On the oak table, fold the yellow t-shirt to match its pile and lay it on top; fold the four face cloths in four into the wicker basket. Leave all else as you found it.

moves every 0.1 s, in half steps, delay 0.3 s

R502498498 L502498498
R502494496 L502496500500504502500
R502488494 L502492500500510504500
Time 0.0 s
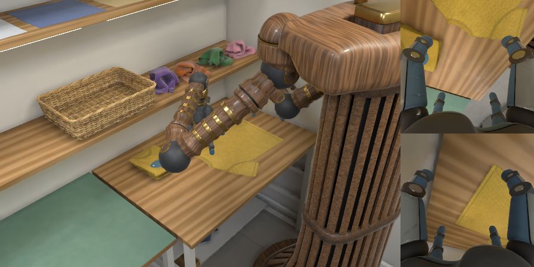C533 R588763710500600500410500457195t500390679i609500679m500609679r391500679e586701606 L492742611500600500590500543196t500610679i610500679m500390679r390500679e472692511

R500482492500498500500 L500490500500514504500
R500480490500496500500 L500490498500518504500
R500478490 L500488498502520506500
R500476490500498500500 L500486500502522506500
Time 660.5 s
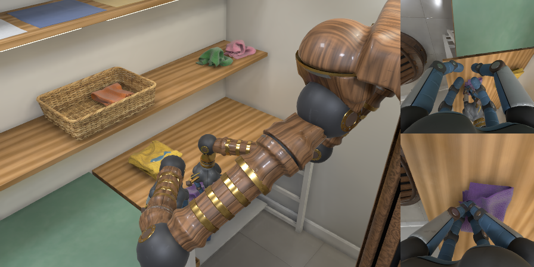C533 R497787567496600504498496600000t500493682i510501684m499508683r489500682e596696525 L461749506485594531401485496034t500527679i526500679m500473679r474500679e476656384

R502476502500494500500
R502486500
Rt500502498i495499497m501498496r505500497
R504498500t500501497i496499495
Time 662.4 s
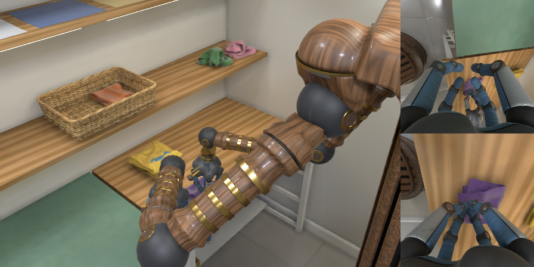C533 R497779567495600505490495599000t500491680i513500682m500510681r488500682e597697525 L461749506485594531401485496034t500527679i526500679m500473679r474500679e476656384

R496494504498504498500t500489499i507499498m500509499r492502498 L516506504510500502500
R494492504496506496500t500480500i518499498m500520499r481502498 L522510504514500502500
R492490506496508496500t500480500i520499498m500522499r479502499 L526514506518502502500
R490492508496508498500t500486500r484500500 L530516508522502504500
R488494510496506498500i508500500m500508500r493499500 L532518508524502504500
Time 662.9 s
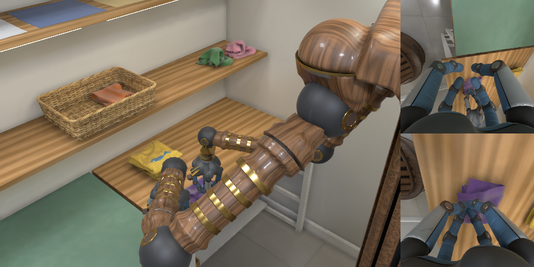C533 R497779568496600504491496600003t500489679i513500681m500511679r487500680e596696525 L462750507484593534401485495034t500527679i526500679m500473679r474500679e478658382

R486496510496504498500 L534518508524502504500
R486498510498504498500 L532518508524500504500
R484502510i500501500 L532518508524500504500
R482506510 L530516508522502504500
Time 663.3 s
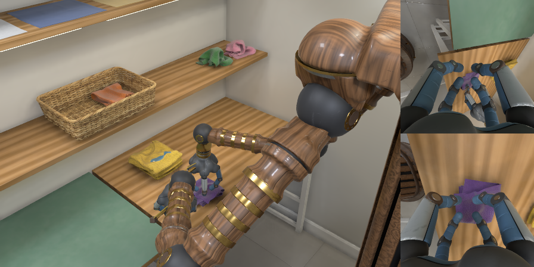C533 R494777569499600501497499600044t500468679i532499679m500532678r467502679e591693527 L468754509483586548402484494034t500527679i526500679m500473679r474500679e487664375

R486506510t500501500i499500500r501499500 L524514508518502504500
R488506508i499500500m500499500 L522512506514500502500
R494504504 L516506504510500500500
hold
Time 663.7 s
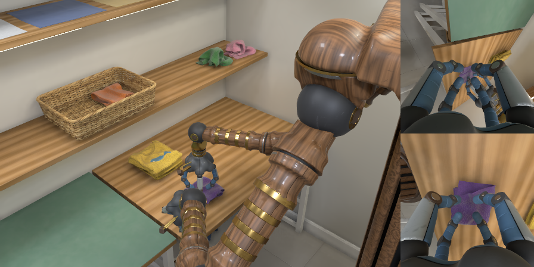C533 R490778571500600500499500600045t500467679i533500679m500532678r467501679e585689530 L474757512481576562402482492034t500527679i526500679m500473679r474500679e499672369

hold
R502498500
hold
hold
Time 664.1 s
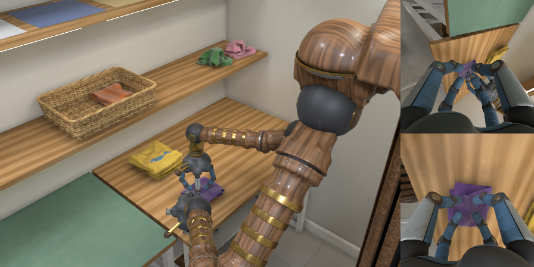C533 R488780573500600500499500600044t500468679i532500679m500532678r468500679e582687531 L477759513481571568402482491034t500527679i526500679m500473679r474500679e505675367

R504504500
R506510502
R508514502
R508518502
R508518502
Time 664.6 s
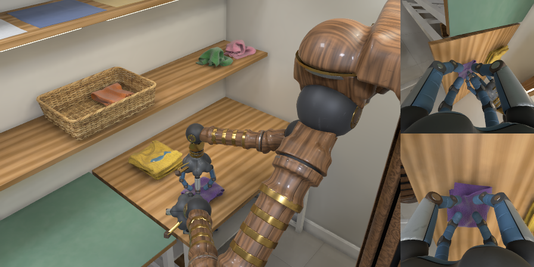C533 R488780573500600500498500600044t500468679i532500679m500531678r468500679e582687531 L477759513481571568402482491034t500527679i526500679m500473679r474500679e504675367

R508518502
R510516500
R508512500
hold
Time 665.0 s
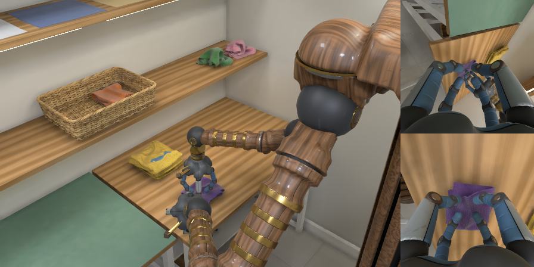C533 R489785573500600500498500600044t500468679i532500679m500531678r468500679e582686532 L477759513481571568402482491034t500527679i526500679m500473679r474500679e504675367

hold
hold
hold
hold
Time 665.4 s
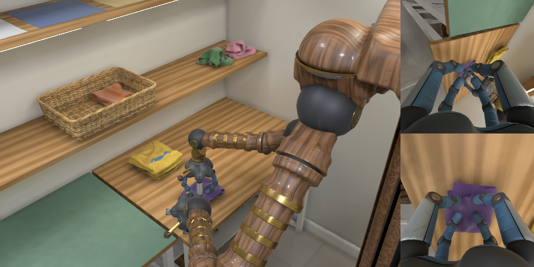C533 R490787573500600500498500600044t500468679i532500679m500531678r468500679e582686532 L477759513481571568402482491034t500527679i526500679m500473679r474500679e504675367

hold
Rt500502500i499500500r501500500
Rt500505500i495500500m500496500r504500500
hold
Rt500505500i495500500r505500500
Rt500505500i495500500m500496500r505500500
Rt500505500i495500500m500496500r505500500
Rt500505500i495500500m500496500r505500500
Rt500505500i494500500m500496500r505500500
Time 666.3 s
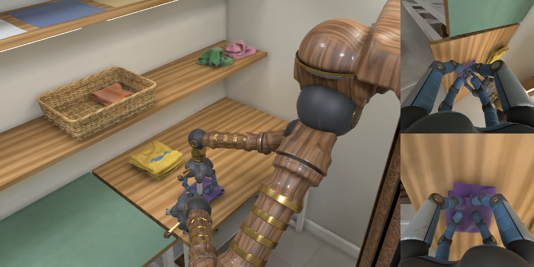C533 R490787573500600500498500600035t500473679i528500679m500528678r472500679e582686532 L477759513481571568402482491034t500527679i526500679m500473679r474500679e504675367

Rt500505500i494500500m500495500r505500500
Rt500506500i494500500m500495500r506500500
Rt500506500i494500500m500495500r506500500
Rt500506500i494500500m500494500r506500500
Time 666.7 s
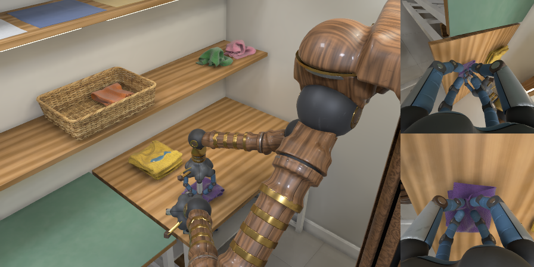C533 R490787573500600500498500600026t500479679i522500679m500524679r477500679e582686532 L477759513481571568402482491034t500527679i526500679m500473679r474500679e504675367

Rt500506499i493500499m500494499r507500499
Rt500508499i492500499m500492499r507500499
Rt500503498i491500498m500491498r508500498
Ri496500498m500496498r509500499
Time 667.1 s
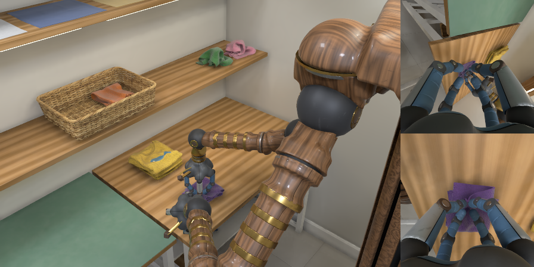C533 R490787573500600500498500600017t500485680i517500680m500521680r483500680e582686532 L477759513481571568402482491034t500527679i526500679m500473679r474500679e504675367

Rt500505497i493500497m499494497r505499498
Rt500517492i479500488m499480489r518500489
R502500500t500528484i463500475m499464477r533500475
Rt500537474i451499459m499452461r545499460
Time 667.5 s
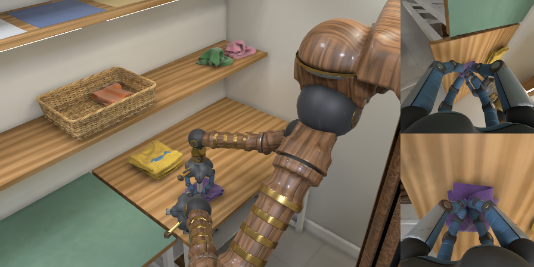C533 R490787573500600500498500600015t500485681i515500682m501519682r486500681e582686532 L477759513481571568402482491034t500527679i526500679m500473679r474500679e504675367

Rt500535474r541498464
Rr538498466
R504500500
hold
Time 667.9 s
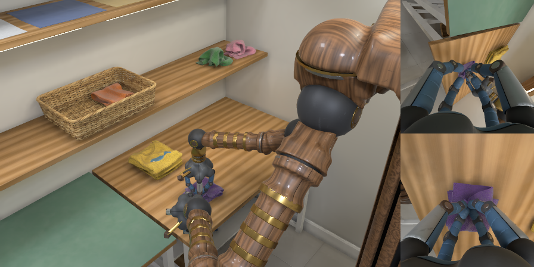C533 R490787573500600500498500600010t500488680i513501681m500517680r493502677e582686532 L477759513481571568402482491034t500527679i526500679m500473679r474500679e504675367

hold
hold
hold
hold
R502500500
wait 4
R504500500
hold
hold
R504490500 L512500508502500504500
R504478500 L524504516506498506500
R504470502 L532506522508498508500
R504462502 L534506524508498510500e538532514
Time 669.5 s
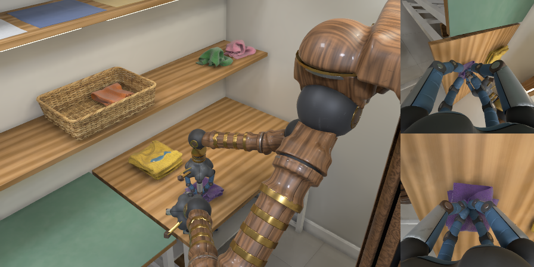C533 R490787574500600500498500600009t500488680i513501681m500517680r493502677e582686532 L477759513481571568402482491034t500527679i526500679m500473679r474500679e504675367

R506460502 L540508528508496510500e536530516
R506462502 L542510530510496510500e544536520
R508464502498500500500 L544510532510496512500e550538520
R508466502496500502500 L544510532510496512500e554538522
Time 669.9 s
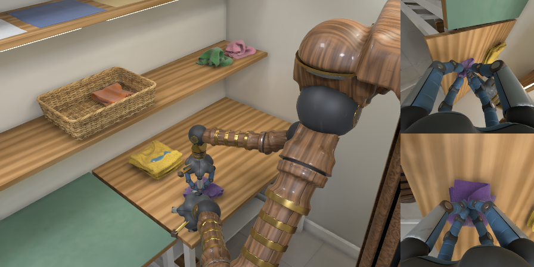C533 R490781574499600500498500600009t500488680i513501681m500517680r493502677e584688531 L482760517476566571403477489034t500527679i526500679m500473679r474500679e513681369

R510472502494500506500 L544508534510496510500e550534524
R512476502490500508500 L544510532510498510500e518520526
R512480502490500508500m500454463 L540510528508498510500e466500528
R510484504490500510500r537498467 L534510524508498508500e428486536
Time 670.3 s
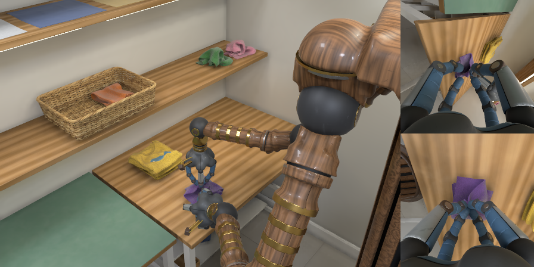C533 R491773574499600499498501600009t500488680i513501681m500517680r493502677e587690531 L491763524469558575406470484034t500527679i526500679m500473679r474500679e524689373

R508488504490500510500 L528506522508498508500e420482542
R508488502490500508500 L524504518506498508500e428484544
L518500512504498504500e454492532
R506496500498500502500 Le482496514
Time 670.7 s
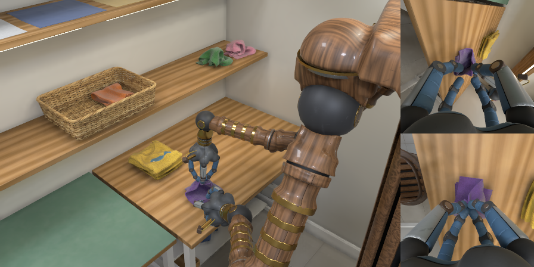C533 R493769574492599492498508600009t500488680i513501681m500517680r494502677e591693530 L499765531464551578408465480034t500527679i526500679m500473679r474500679e520690379

hold
R504498500
hold
hold
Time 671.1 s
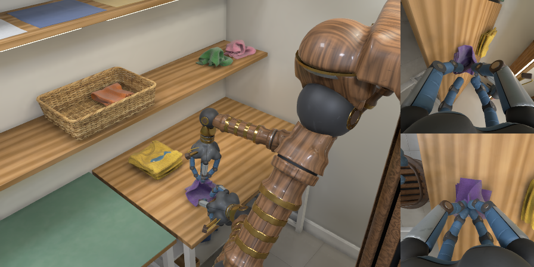C533 R494768575488599488497512599009t500488680i513501681m500517680r494502677e593694531 L502765533461547579410463478034t500527679i526500679m500473679r474500679e510688385

hold
R502486500
R504474498502496502500
R504466498502494502500
